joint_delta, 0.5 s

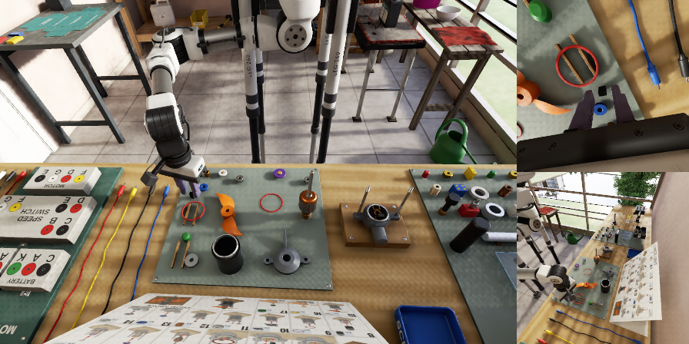R joints 87 87 -92 107 -94 89 -146, 644 -273 30, 0 0 -100, -26 -96 0, 28. Torso joints 607. Base. Camera 1071 -28 582, -67 -9 -74, -7 100 -6

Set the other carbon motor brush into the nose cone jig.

R500499498500498498500483 B500500500
